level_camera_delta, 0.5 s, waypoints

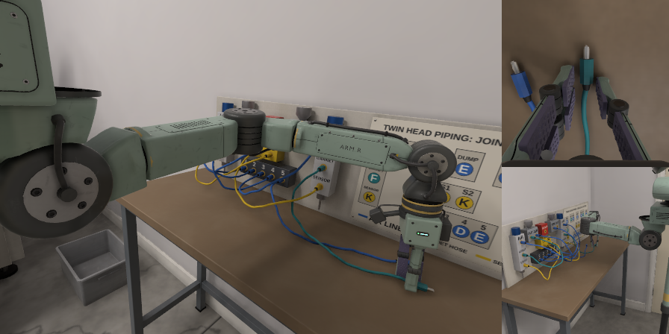R 355 332 403, 11 99 -5, -43 0 -90, 24. Base. Camera 353, 2 29 96, 100 -8 0

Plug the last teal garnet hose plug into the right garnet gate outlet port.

R500502500500500500476 B500500500
